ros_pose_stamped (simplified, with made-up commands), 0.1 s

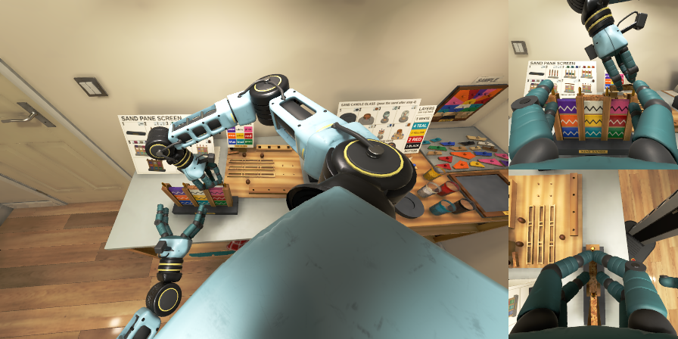R 409 -193 238, -36 -32 -88, -65 76 -1, 0, tips 18 -7 128, 19 5 128, -19 11 131, -19 -12 131. L 398 -53 249, 65 -75 9, -75 -66 0, 110, tips 19 63 131, 19 -63 131, -19 -63 131, -19 63 131. Base. Head -49 55. Camera 101 -54 760, 37 -43 -82, -75 -66 0
right_pose: {position: {x: 0.4091, y: -0.1934, z: 0.2383}, orientation: {x: 0.335, y: -0.909, z: 0.089, w: 0.231}}
right_gripper: {position: 0.0000}
right_thumb: {thumb_x: 0.0184, thumb_y: -0.0066, thumb_z: 0.1284}
right_index: {index_x: 0.0186, index_y: 0.0052, index_z: 0.1276}
right_middle: {middle_x: -0.0186, middle_y: 0.0109, middle_z: 0.1308}
right_ring: {ring_x: -0.0186, ring_y: -0.0118, ring_z: 0.1308}
left_pose: {position: {x: 0.3983, y: -0.0534, z: 0.2487}, orientation: {x: 0.615, y: -0.281, z: 0.670, w: 0.305}}
left_gripper: {position: 0.1099}
left_thumb: {thumb_x: 0.0186, thumb_y: 0.0631, thumb_z: 0.1313}
left_index: {index_x: 0.0186, index_y: -0.0630, index_z: 0.1310}
left_middle: {middle_x: -0.0186, middle_y: -0.0632, middle_z: 0.1312}
left_ring: {ring_x: -0.0186, ring_y: 0.0631, ring_z: 0.1309}
base: {forward: 0.0000, left: 0.0000, turn_left: 0.000}
head: {pan: -0.847, tilt: 0.966}

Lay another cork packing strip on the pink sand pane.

right_pose: {position: {x: 0.4088, y: -0.1934, z: 0.2307}, orientation: {x: 0.336, y: -0.909, z: 0.089, w: 0.230}}
right_thumb: {thumb_x: 0.0183, thumb_y: -0.0015, thumb_z: 0.1256}
right_index: {index_x: 0.0186, index_y: -0.0025, index_z: 0.1238}
right_middle: {middle_x: -0.0186, middle_y: -0.0071, middle_z: 0.1221}
right_ring: {ring_x: -0.0186, ring_y: 0.0061, ring_z: 0.1222}
left_pose: {position: {x: 0.3982, y: -0.0536, z: 0.2488}, orientation: {x: 0.615, y: -0.281, z: 0.670, w: 0.305}}
left_gripper: {position: 0.1096}
left_index: {index_x: 0.0186, index_y: -0.0631, index_z: 0.1306}
left_middle: {middle_x: -0.0186, middle_y: -0.0629, middle_z: 0.1306}
left_ring: {ring_x: -0.0186, ring_y: 0.0628, ring_z: 0.1310}
base: {forward: 0.0000, left: 0.0001, turn_left: 0.000}
